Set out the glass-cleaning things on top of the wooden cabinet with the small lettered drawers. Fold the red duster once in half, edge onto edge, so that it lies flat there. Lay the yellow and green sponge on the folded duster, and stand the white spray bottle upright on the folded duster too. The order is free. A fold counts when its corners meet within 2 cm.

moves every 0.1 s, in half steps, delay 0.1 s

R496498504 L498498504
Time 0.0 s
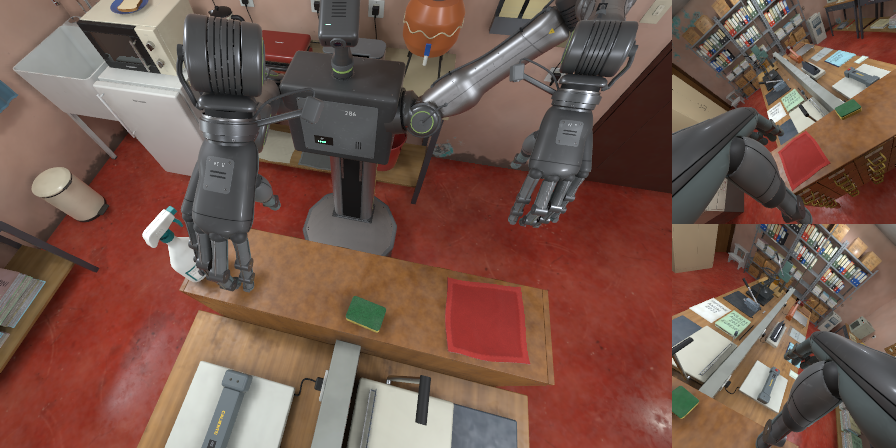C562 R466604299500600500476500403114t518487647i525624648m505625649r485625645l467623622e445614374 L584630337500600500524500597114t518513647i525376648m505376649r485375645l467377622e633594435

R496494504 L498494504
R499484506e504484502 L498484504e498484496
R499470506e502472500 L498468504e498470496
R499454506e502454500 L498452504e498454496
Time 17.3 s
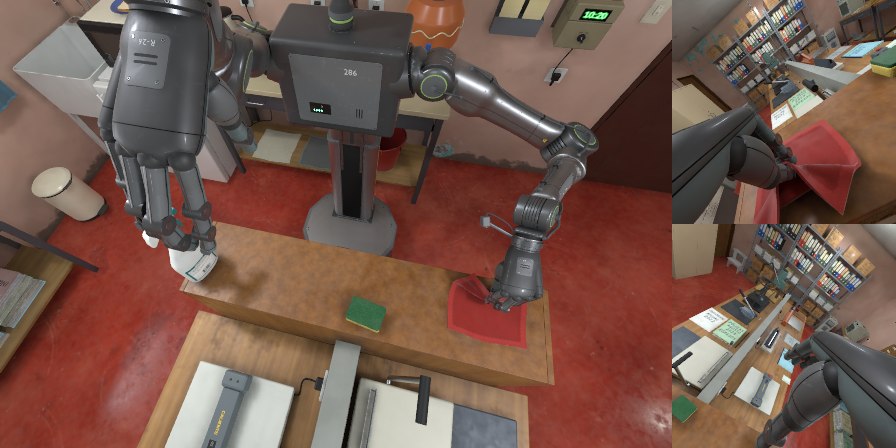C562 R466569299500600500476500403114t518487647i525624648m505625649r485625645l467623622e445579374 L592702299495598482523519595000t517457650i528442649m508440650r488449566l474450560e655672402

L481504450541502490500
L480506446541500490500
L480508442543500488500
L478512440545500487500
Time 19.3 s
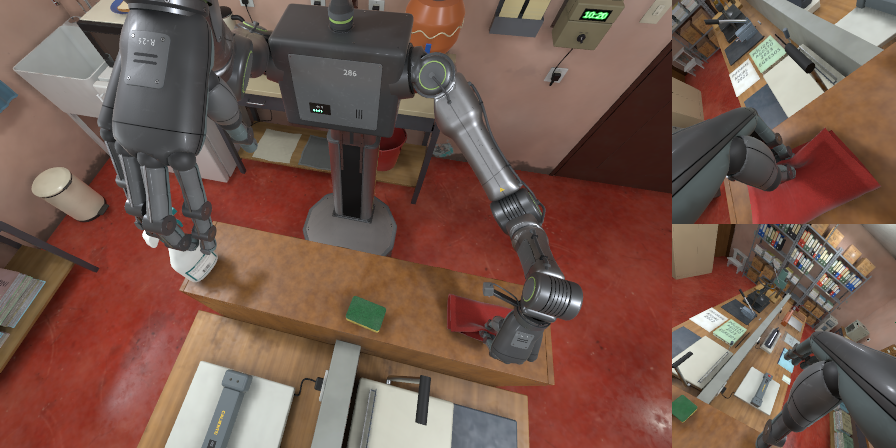C562 R466569299500600500476500403114t518487647i525624648m505625649r485625645l467623622e445579374 L586706281508594533523466591029t518468650i530423653m508419651r488450569l474452563e614685357

L498490502i499474496m499482498l501502507
L496476498i498489497m499490499r500501505l501501505
L495462492
L491450489r500500501
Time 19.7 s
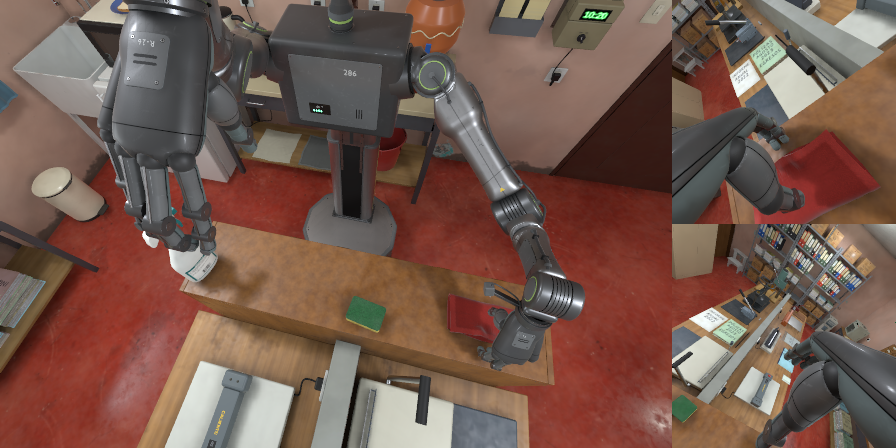C562 R466569299500600500476500403114t518487647i525624648m505625649r485625645l467623622e445579374 L586704280508594533524466591078t517492648i529396649m507398649r488452578l475454571e613684357

L483448490498500502500
L460454498494500505500
L435466509491502509500
L404478522487504513500
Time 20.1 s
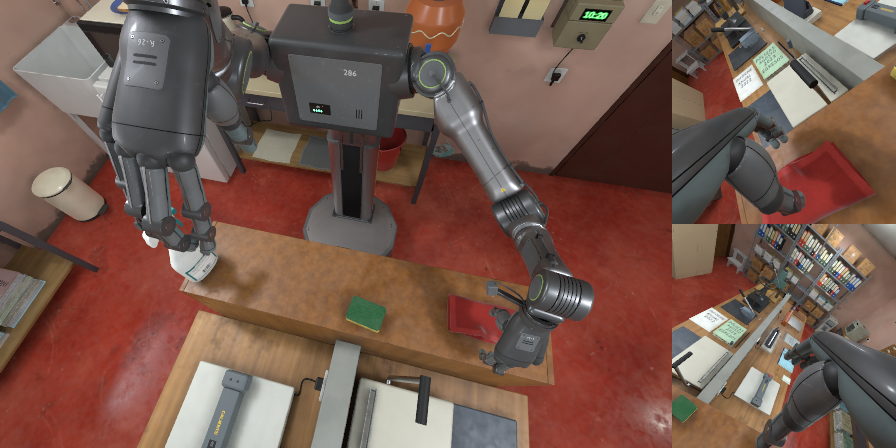C562 R466569299500600500476500403114t518487647i525624648m505625649r485625645l467623622e445579374 L582696279507595532524468592080t517493648i528395649m507396649r488452578l475454571e611680353

L382488530486506518500
L369492535484506520500
L365494536484506520500
L363494536484506522500
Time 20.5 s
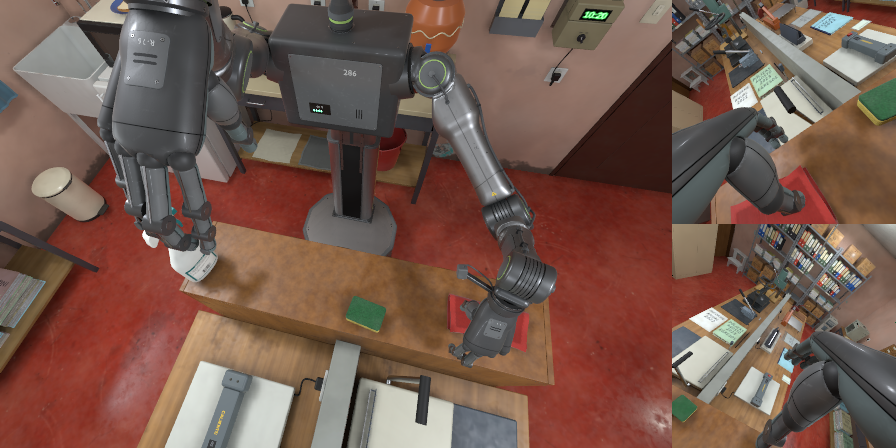C562 R466569299500600500476500403114t518487647i525624648m505625649r485625645l467623622e445579375 L563694282499597523529478593080t517493648i528395649m507396649r488452578l475454571e607685353

L365496536484506522500
L365496536484506522500
L365494536484506522500
L365494536484506520500
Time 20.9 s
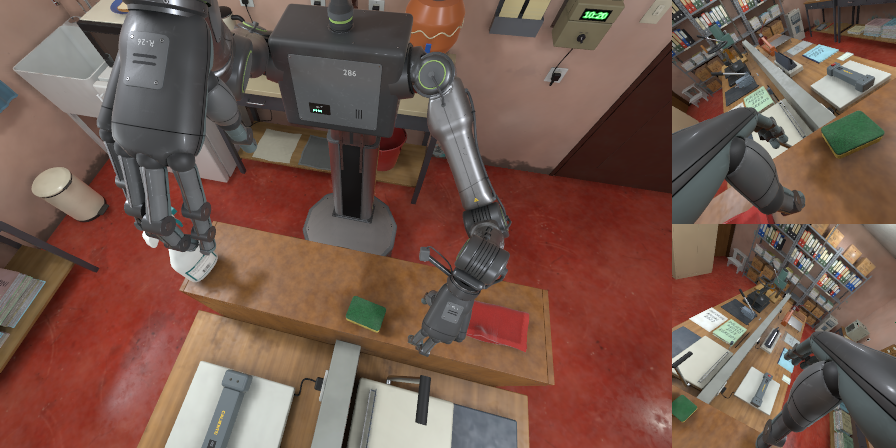C562 R466569299500600500476500403114t518487647i525624648m505625649r485625645l467623622e446579375 L540694287488598514534491593080t517493648i528395649m507395649r488452578l475454571e596694354

L367494536484506520500
L379496532486506518500
L398496528487504515500
L428498521491504513500
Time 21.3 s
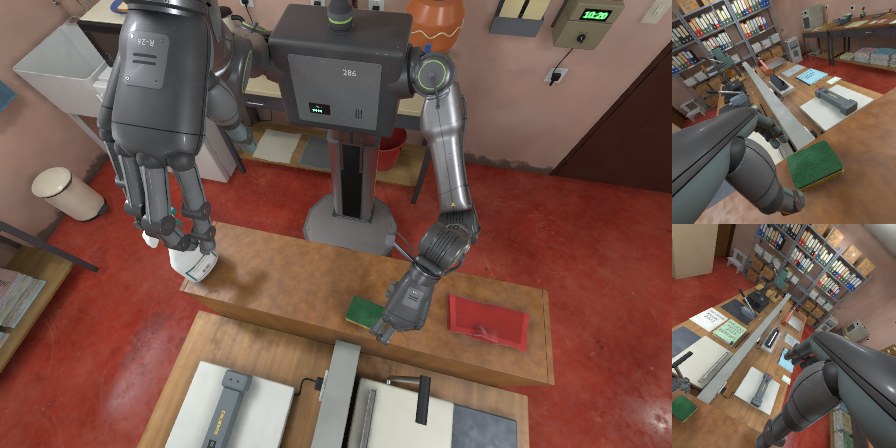C562 R465569299500600500476500403114t518487647i525624648m505625649r485625645l467623622e446579375 L516694293477597505538505592080t517493648i528395649m507395649r488452578l475454571e577706356

L453498515
L477498508496502504500
hold
hold
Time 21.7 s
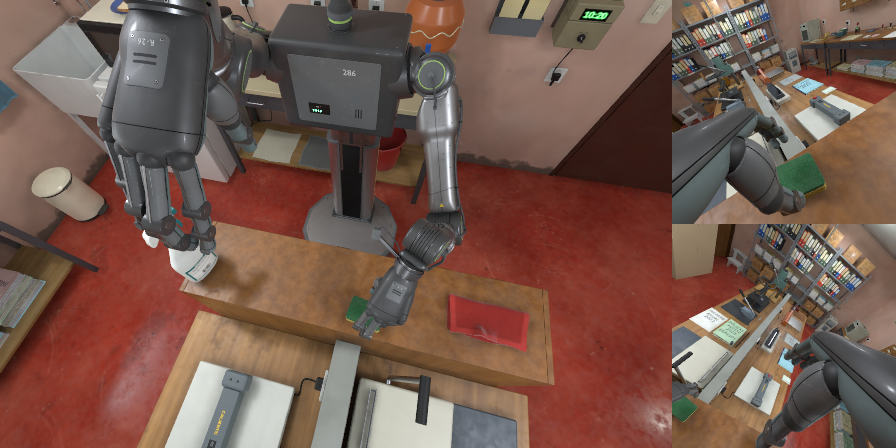C562 R466569299500600500476500403114t518487647i525624648m505625649r485625645l467623622e446578375 L510694294473596503539508592080t517493648i528395649m507395649r488452578l475454571e572708358

hold
hold
hold
hold
L496498504
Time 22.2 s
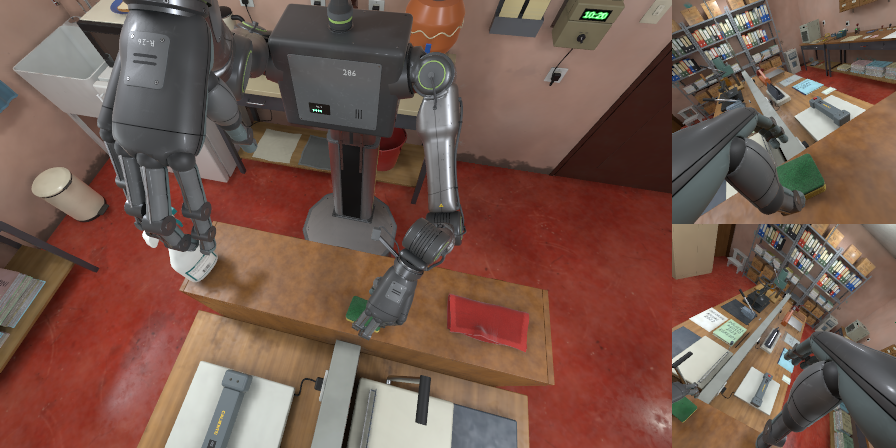C562 R466569299500600500476500403114t518487647i525624648m505625649r485625645l467623622e446579375 L510694294473596502539509592080t517493648i528395649m507395649r488452578l475454571e572708358

hold
hold
L498498502
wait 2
L498516504
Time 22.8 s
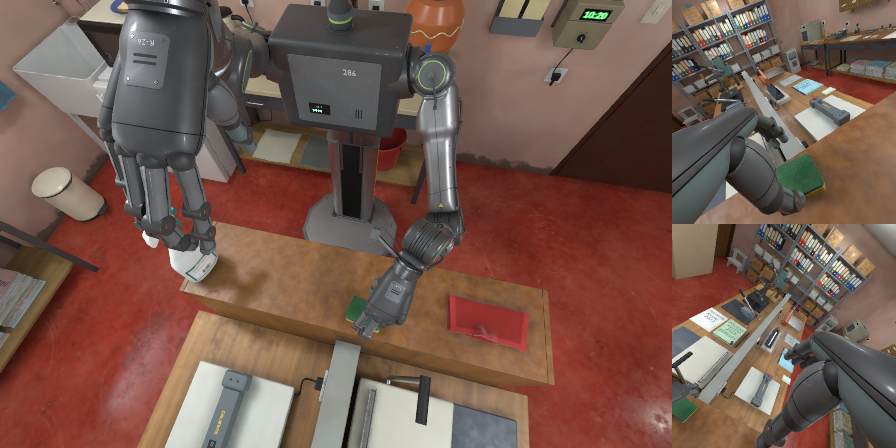C562 R466569299500600500476500403114t518487647i525624648m505625649r485625645l467623622e446579375 L509694294473596502539509592080t517493648i528395649m507395649r488452578l475454571e571708358

L496536504
L496558504
L496566504t500498500i500502500m500502500
L496562504t500495500i500506500m500505500
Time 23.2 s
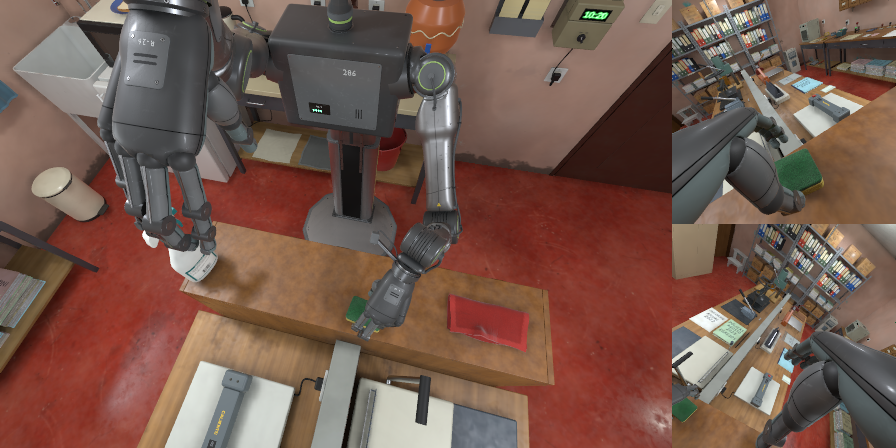C562 R466569299500600500476500403114t518487647i525624648m505625649r485625645l467623622e446579375 L509700294473596503539508592080t517493648i528396649m507396649r488452578l475454571e571712361

L496550504t500491500i500509500m500508500
L498530504t500490500i500510500m500510500
Lt500489500i500510500m500511500
Lt500490500i500505500m500505500
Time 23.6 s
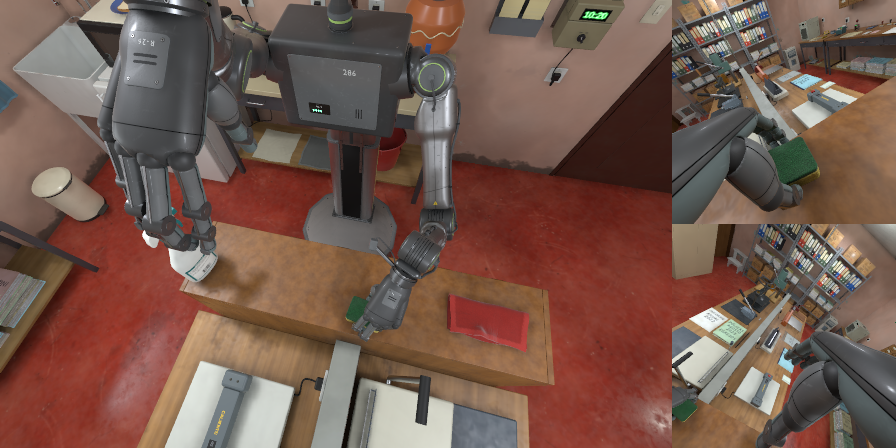C562 R466569299500600500476500403114t518487647i525624648m505625649r485625645l467623622e446579375 L509708294473596503539509592061t518484648i528406649m507405649r488452578l475454571e570717367

Lt500497500i500505500m500506500
Lt500497500i500505500
Lt500501500
Lt500495499i500502500m500503499r500500499l500499499
Lt500494499r500500497l500499497
Lr500500496
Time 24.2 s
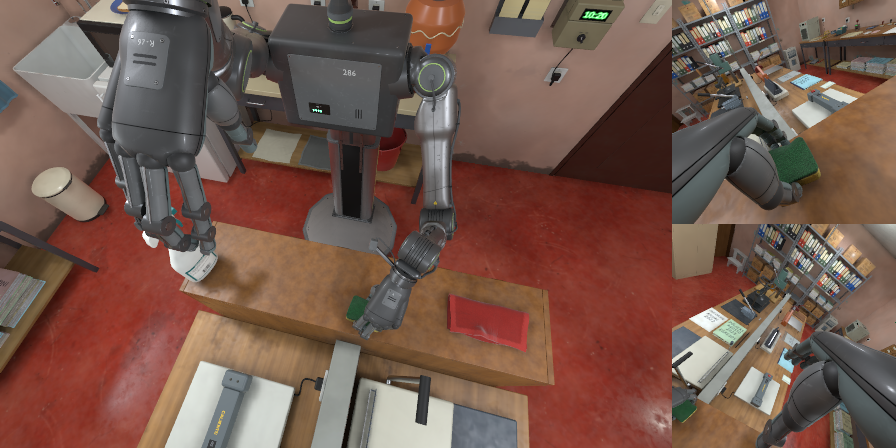C562 R466569299500600500476500403114t518487647i525624648m505625649r485625645l467623622e446579375 L509709294473596502539509592054t518482648i529410649m507410650r488452578l475454571e570718367

Lm500503499l501500497
L498484502i499502500r500499497l501499497
L498460502
L514436501r500499498
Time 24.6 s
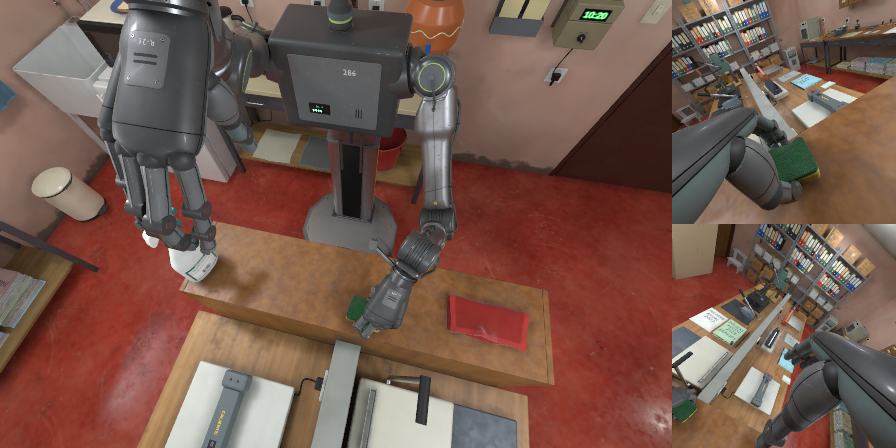C562 R466569299500600500476500403114t518487647i525624648m505625649r485625645l467623622e446579375 L509708294473596503539509592052t518480648i528410649m507411649r488452574l475453567e570717367

L542420498500498500500
L578430496
L608452493500496500500
L630476491500496500500
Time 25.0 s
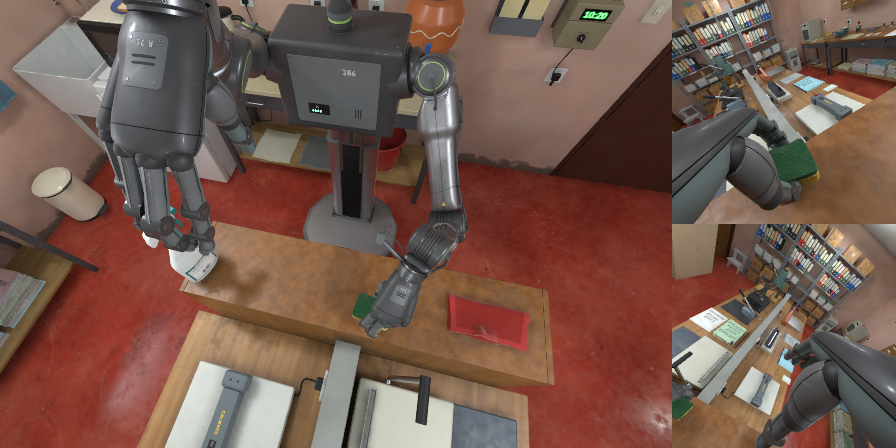C562 R465569299500600500476500403114t518487647i525624648m505625649r485625645l467623622e446579375 L515697294473596502538509592052t518480648i528410650m507411649r488451572l475452566e578710360

L637490488500496500500
L639496488500496500500
L637496488500494502500
L638496490
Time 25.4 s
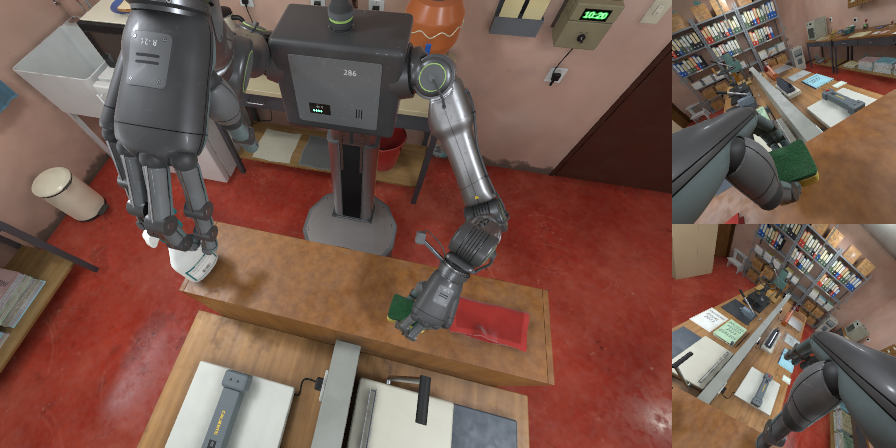C562 R466569299500600500476500403114t518487647i525624648m505625649r485625645l467623622e446579375 L537695291473596502536509593052t518480648i528410650m507411649r488451572l475452565e604701363

L640496490500494500500
L640496490
L639498488500494500500
L639498488500494500500
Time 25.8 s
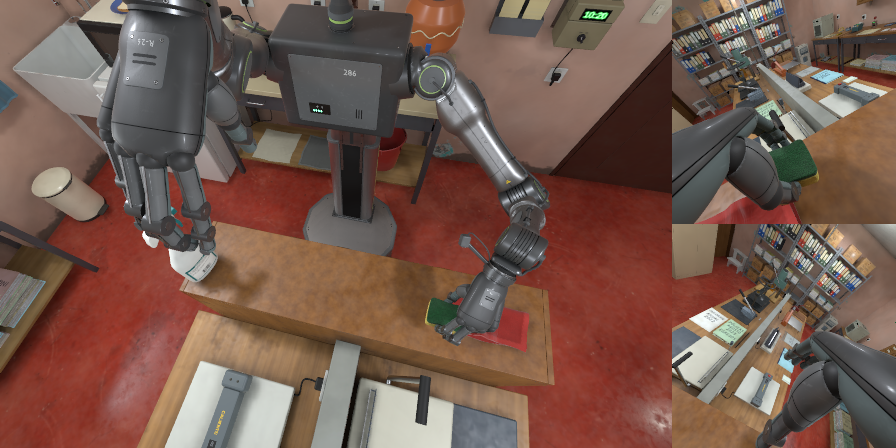C562 R466569299500600500476500403114t518487647i525624648m505625649r485625645l467623622e445579374 L561695289473596501534508594052t518480648i528410650m507411649r488451572l475452565e628689372

L639496488498494500500
L637498488498494500500
L632500491
L612514493500494498500
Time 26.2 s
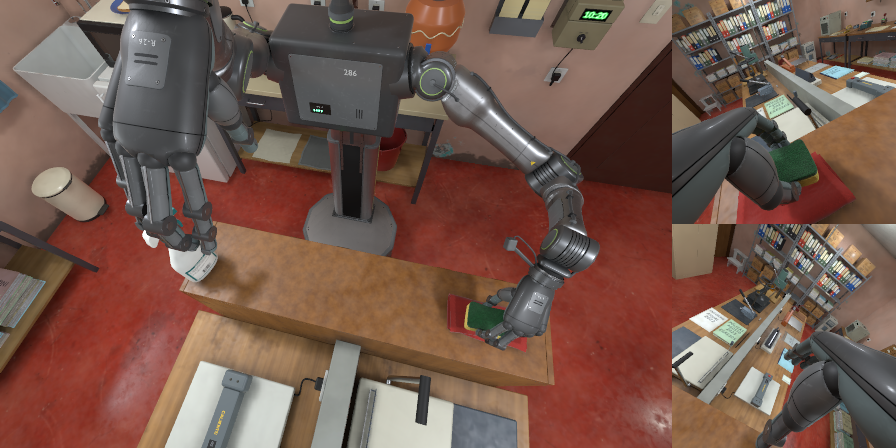C562 R466569299500600500476500403114t518487647i525624648m505625649r485625645l467623622e445579374 L585695286472596500531509595052t518480648i528410650m507411649r488451572l475452565e643676382

L582532496
L548550497t501497500m500501500
L522558500t500502500i500497500m500496500r500500502l500500502
L506548501500500500500t500507500i500491500m500491500l500501505
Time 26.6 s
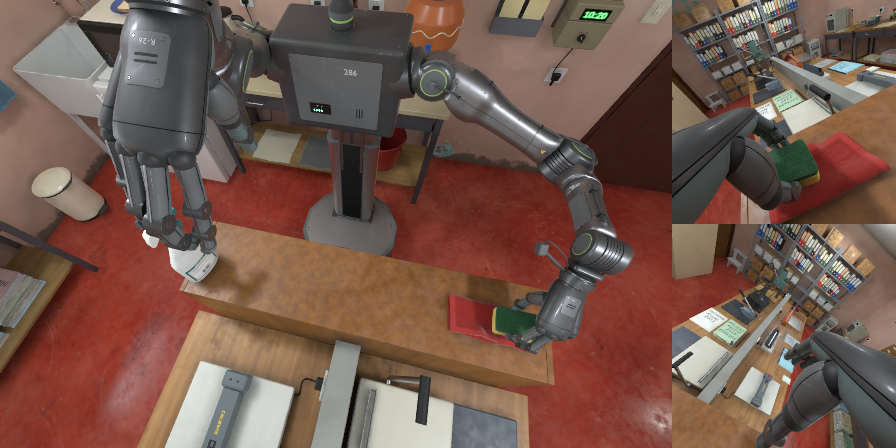C562 R466569299500600500476500403114t518487647i525624648m505625649r485625645l467623622e445579374 L601699285473596500529509595052t518480648i528410650m507411649r488451572l475452565e649672388

Lt500508500i500490500m500490500r500500502
Lt501507500m500492500r500500502l500501503
Lt500503500m500497500r500500502
Lt500501500r500500502
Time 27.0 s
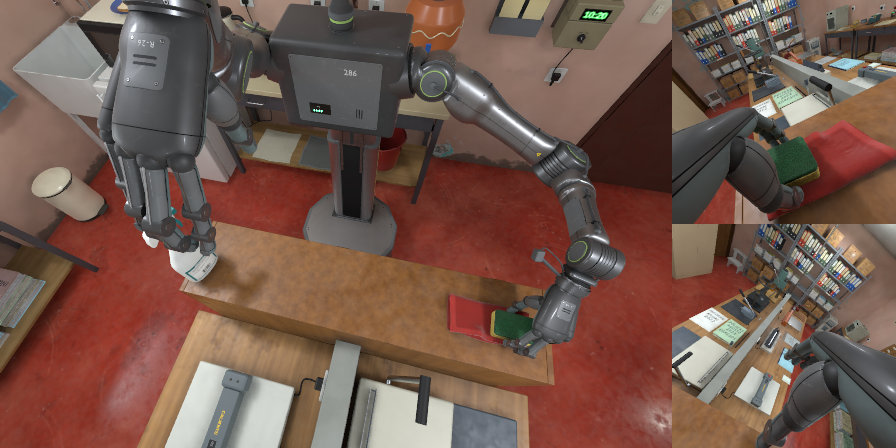C562 R466569299500600500476500403114t518487647i525624648m505625649r485625645l467623622e445579374 L602706284472596500529508595071t518488648i528400650m507400649r488451575l475453570e648675389

Lr500500502
Lr500501502
Rr500498500
Ri501500500m501500500r500477500l501491504
Ri503500500m502500500r501440483l504458506
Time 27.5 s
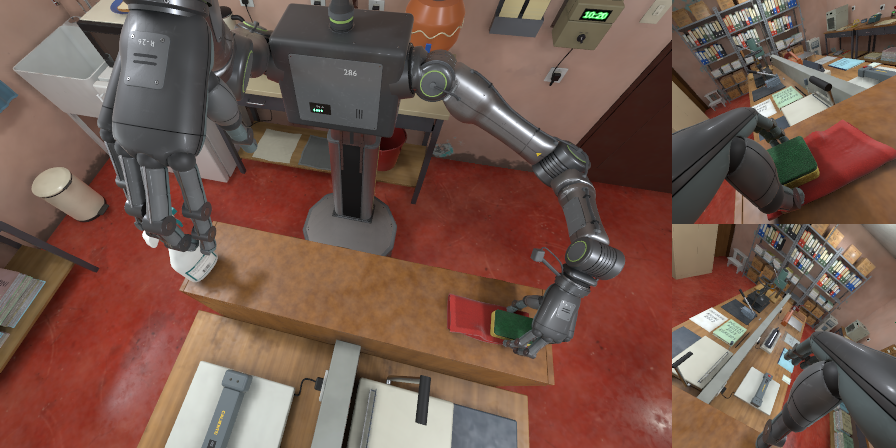C562 R466569299500600500476500403114t518487647i525624648m505625649r485624645l467623622e445579374 L602706284473596500529508595073t518490648i528399650m507399649r489452578l474453571e648675389

Rm502500500r503429448l508429483
Rm502500500r503456439l507440452
Rr501487458l503473446
Rr501500485l500496470
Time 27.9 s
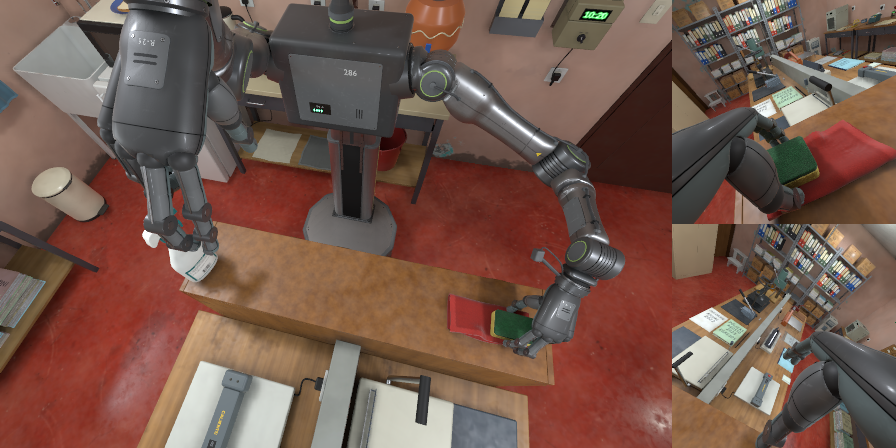C562 R466569299500600500476500403114t518487647i528624648m507625649r488548595l474549603e445579374 L602706284473596500529508595073t518490648i528399650m507399649r489452578l474453571e648675389

Rr500501496l500501490
R492500505t500502501i500496501m500498500r500500498l501501497 L498494504
R474508497498492496500t500505501i500492501m500495500l501501498 L498474504
R448516487497482494500t500508501i500490500m500492500 L498446504498500500500
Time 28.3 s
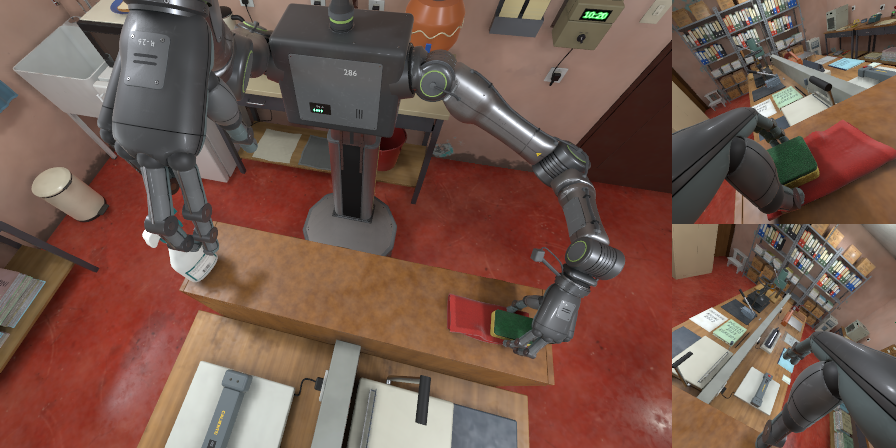C562 R466569299500600500476500403114t518487647i528623649m508624649r488548579l474546572e445579374 L602706284473596500529508595073t518490648i528399650m507399649r489452578l474453571e648675389

R413530477497470490500t500510501i500490500m500490500 L490412505496506498500
R387542471495462488500t500509500i500491500m500490500 L479390508493512495500
R369552475491456489500i500490500m500490500 L463388512489524491500
R364558484489454489500i500490500m500490500 L451396517485532487500t500498500m500502500
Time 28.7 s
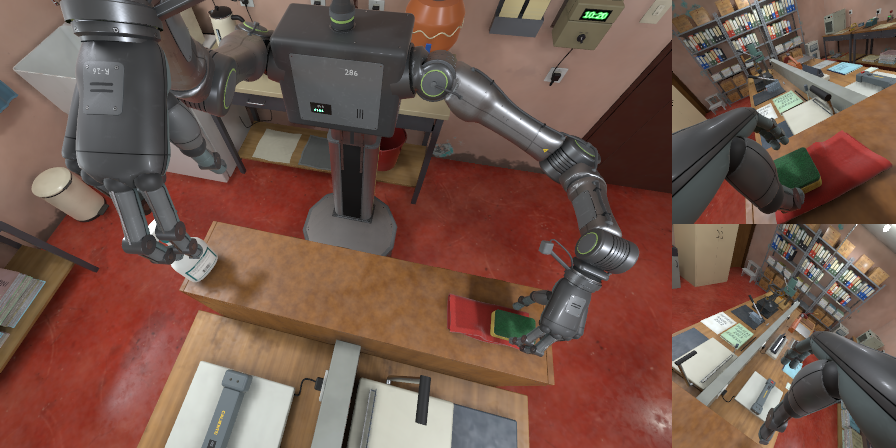C562 R455573295504600499490499401094t518499650i528609649m508612649r488548579l475547571e433586370 L601694285473596499531510595073t518490648i528399650m507399649r489452578l474453571e650668388

R367562497487456493500t500502499i500490500m500489500 L446410520482536486500t500495500i500504500m500505500
R372566507485456495500t500506500i500490500m500489500 L444418524482538484500t500491500i500508500m500508500
R377572521484458500500t500509500i500490500m500489500 L444420524480540484500t500490500i500510500m500510500
R380576530484458504500t500510500i500495500m500490500 L444420522480540484500t500496500i500505500m500505500
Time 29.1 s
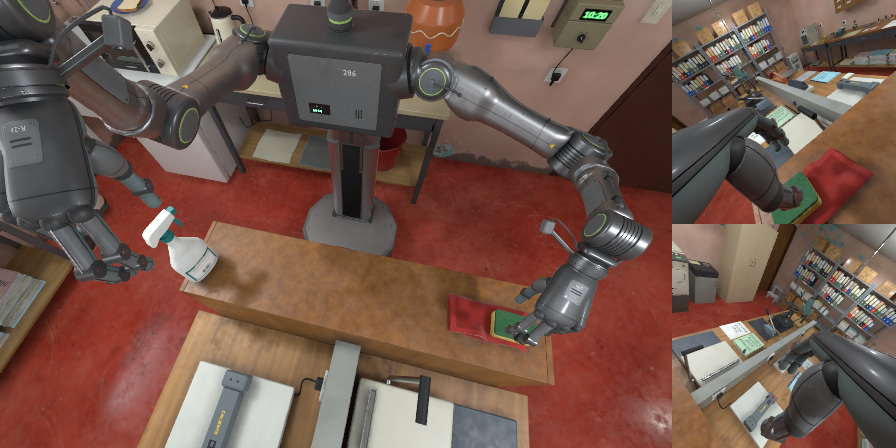C562 R430585293509599492519491402072t518505648i528594649m508597649r488548579l475547571e404606367 L591677287482598493552516584060t518483648i528405650m507406649r489452578l474453571e649660383

R384580544484458506500t500511500i500495500m500495500 L442420522480540484500t500497500i500505500m500505500
R389584554485458508500t500511500m500496500 L442422522482540484500t500497500
R398586565483460510500t500505500i500499500m500499500 L442422522482540484500t500501500i500502500m500501500
R407590574485460514500t500505499i500496499m500495499r500500499l500500499 L444422522482540484500t500494499i500504499m500504499r500500499l500500499
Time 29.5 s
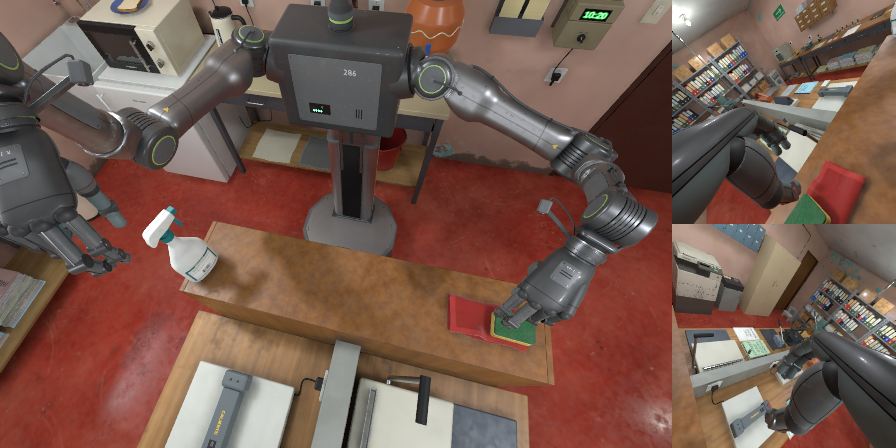C562 R414596298508599486539483410053t518517648i528588649m508589649r488548579l475547571e388619370 L584666290488598486569518570049t518478648i528411650m507412649r489452578l474453571e647657378

R420590585485460516500t500501500i501500500m500499500r500501500 L444422522480540486500t500499500i500501500m501500500r499500500l501500500
R429592592488458517500t500503500i500501500r500501500 L444422524480540486500t500498500i500502500m500501500
R442592600490458517500t500506500i500499500m500499500 L444424524480540484500t500501500i500499500m500498500r500500501
R450592606492458519500t501515498i499493499m500494498r500500496l501500497 L446424522482538484500m500499500
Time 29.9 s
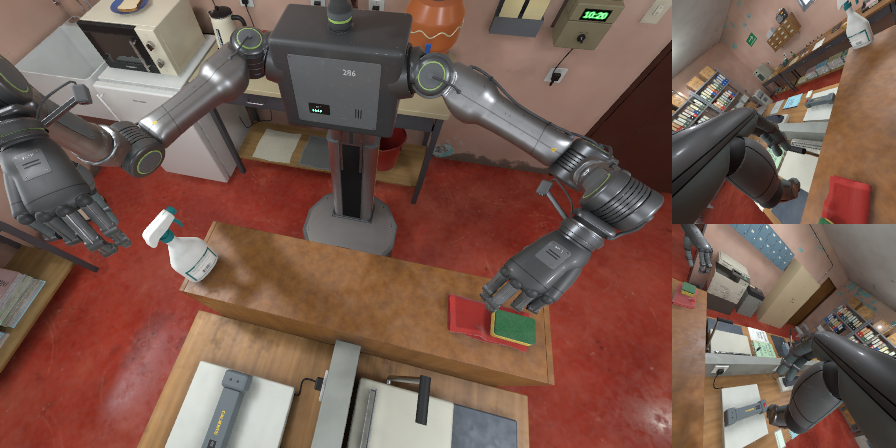C562 R399612310504597477561480423048t518521648i528587649m508587649r488548578l474547571e369636380 L574653292493597477585518549045t518476648i528413649m508413649r488452578l475453571e642654370

R461590607494458519500t500501500i500501500m500501500r500499500l501500500 L452434519484534486500
R468586604496462517500 L459446516487528489500
R479570589497468514500r500500502l500500502 L473462513491520493500
R487552570499476510500i500501500 L485476510496512496500
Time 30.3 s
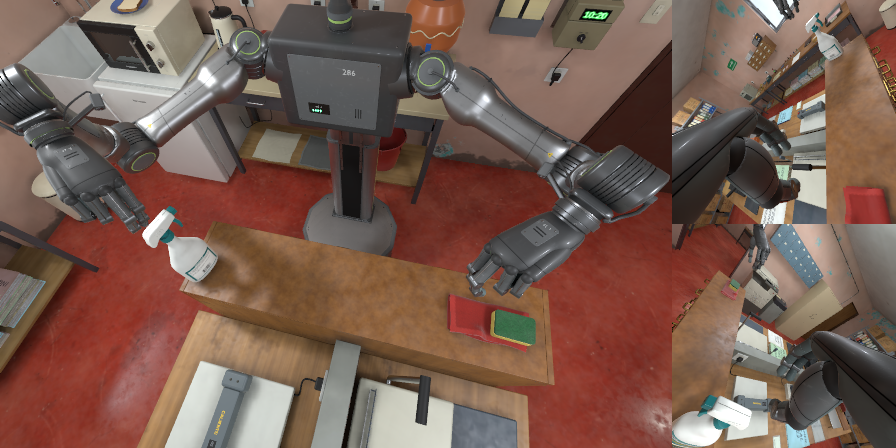C562 R392627327499596472579484441042t518526648i528586649m508586649r488547578l475547570e354649395 L566642295496595469595514529046t518476648i528413649m508412649r488452579l475453571e635651361

R496528543501484506500 L495486507498506498500
hold
R501502508 L500498502
hold
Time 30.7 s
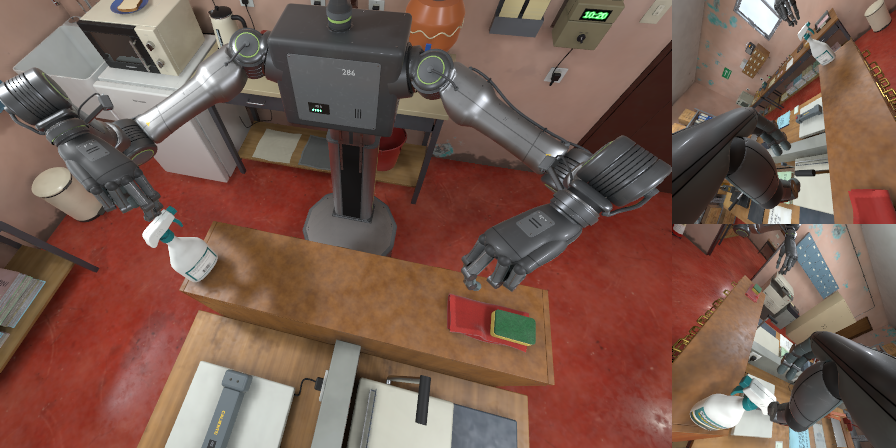C562 R390634336497596471586487450045t518524648i528587649m508587649r488548579l475547571e349654402 L564638296496594467596513524046t518476648i528413649m508412649r488452579l475453571e632649359

hold
hold
R498498504
hold
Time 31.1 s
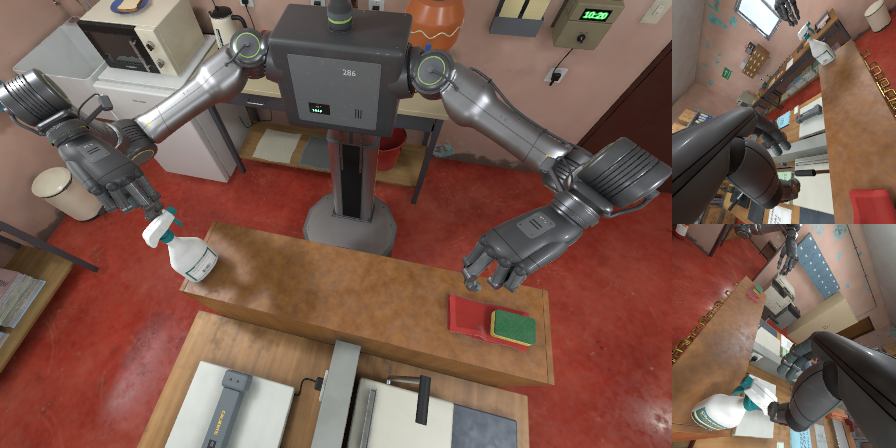C562 R390634336497596472586488450045t518524648i528587649m508587649r488548579l475547571e349654402 L564639295496594467596513524046t518476648i528413649m508412649r488452579l475453571e632650359

R499498506
L502498504
hold
L500498504
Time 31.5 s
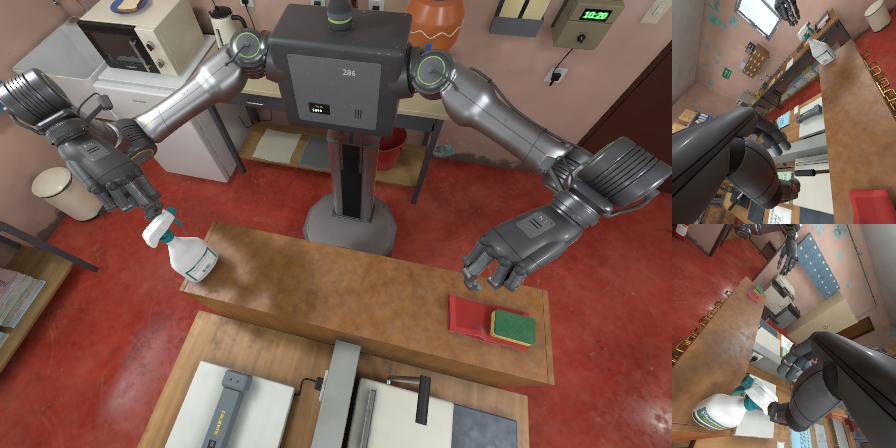C562 R390634336497596472586488450045t518524648i528587649m508587649r488548579l475547571e348654403 L564639295496594467596513524046t518476648i528413649m508412649r488452579l475453571e632649359

hold
hold
R500518496500502500500
R499540490500504500500
R498562484500504500500
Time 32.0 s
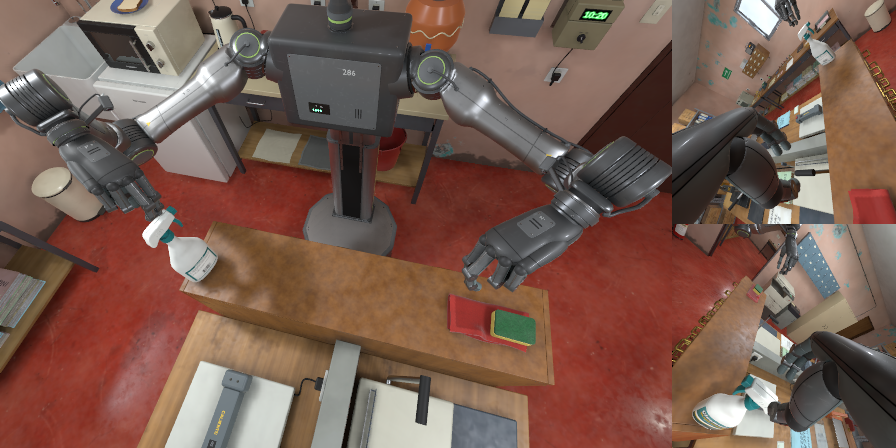C562 R390635335497596472586488450045t518524648i528587649m508587649r488548579l475547571e349654403 L564639296496594467596513524046t518476648i528413649m508412649r488452579l475453571e632649359

R498572482500504500500t500502500i500499500m500499500
R498568482500504500500t500505500i500496500m500495500
R499556486i500496500
R501534494t500504500i500496500m500495500
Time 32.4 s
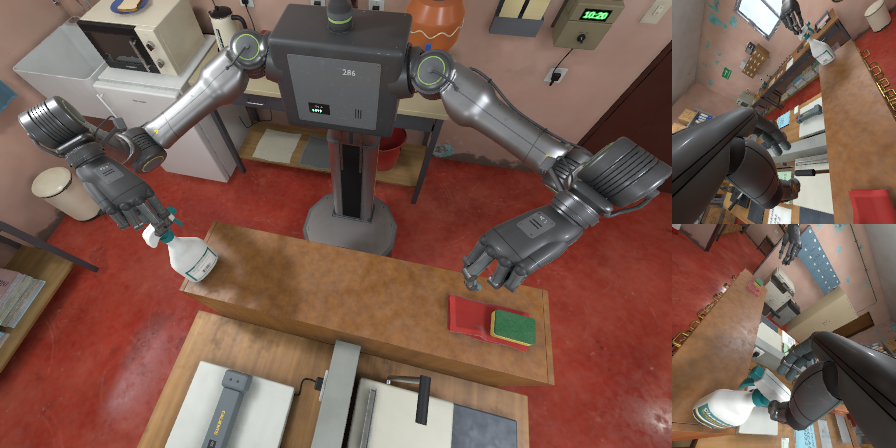C562 R390647332497596472584488448039t518528648i528585649m508584649r488548579l475547571e350663404 L564639295496594467596513524046t518476648i528413649m508412649r488452579l475453571e632650359

R500516500t500504500i500496500m500495500
R500502502i500496500m500495500
Rt499504500i500496500m500495500
Rt499504500i500496500m500495500
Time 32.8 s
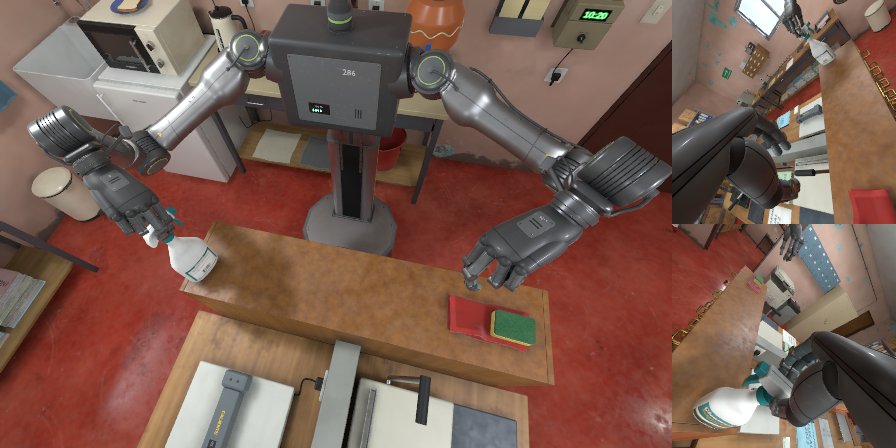C562 R390650331496596472584488447029t518532648i528580649m508578649r488548579l475547571e351666404 L564639296496594467596513524046t518476648i528413649m508412649r488452579l475453571e632649359

Rt500504500i500496500m500495500
Rt500499500i500496500m500495500
Ri500495500m500500499
Ri500495500m500501500
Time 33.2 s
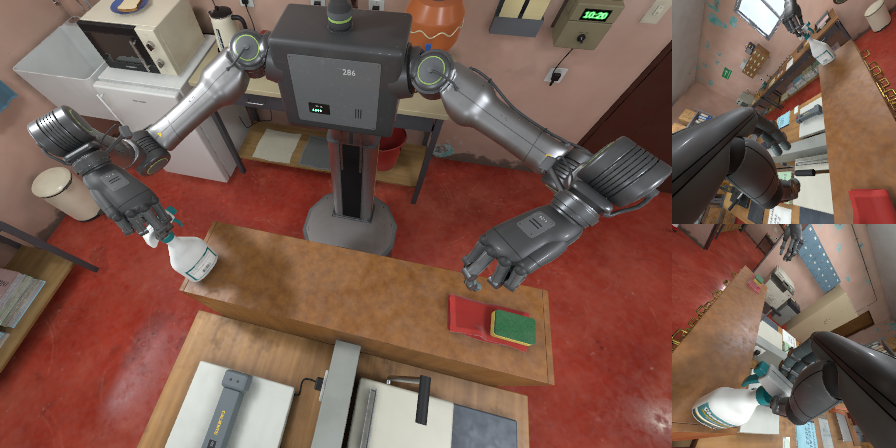C562 R390650331496596472584488447024t518532648i528575649m508573649r488548579l475547571e351666404 L564639296496594467596513524046t518476648i528413649m508412649r488452579l475453571e632650359

Ri500495500
Ri500495500
Rt500507499i500498499m500498499
Rt501518495i499494497m499493497r500500497l500500498
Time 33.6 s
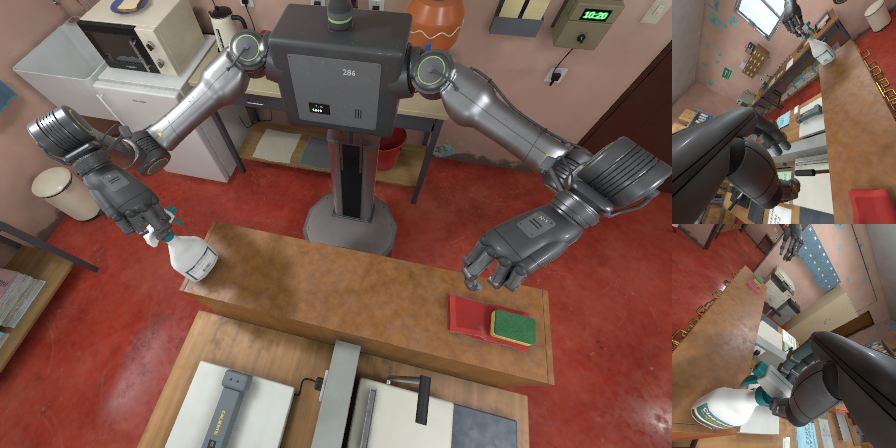C562 R390650331496596472584488447022t518532648i529570650m508574649r488548579l475547571e351666404 L564639295496594467596513524046t518476648i528413649m508412649r488452579l475453571e632650359

Rt502527491i498489495m499488495r500500496l501500497
Rt503528491i497486495m499488495
Ri497485495m500488495r500500497l501501497
Rr500500497l501501497
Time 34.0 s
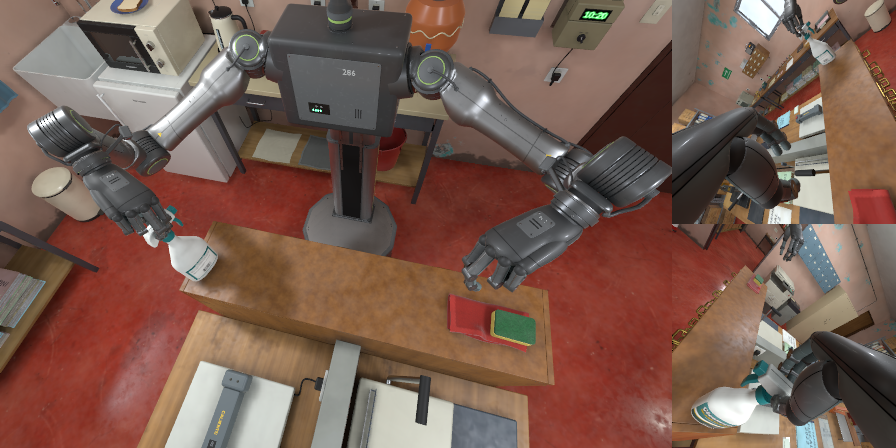C562 R390650331496596472584488447019t518535648i528571649m507572648r488548575l475547568e351667404 L564639295496594467596513524046t518476648i528413649m508412649r488452579l475453571e632650359

R500488504r500500497l501501497 L500498504
R500468502r500501497l500500497
R512448495r500501497l500500497
R536436478498498500500
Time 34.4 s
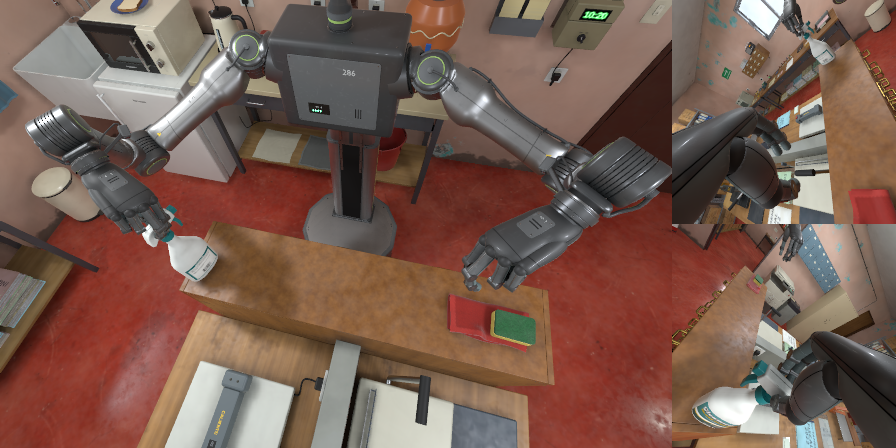C562 R390649331496596472584488447019t519535648i528570649m508572648r489548571l475548564e351666404 L564639295496594467596513524046t518476648i528413649m508412649r488452579l475453571e632650359

R566440461498496500500r500501497l500501498
R592460440498494500500
R608478431500492500500
R615492428500490500500r499502499l500501499
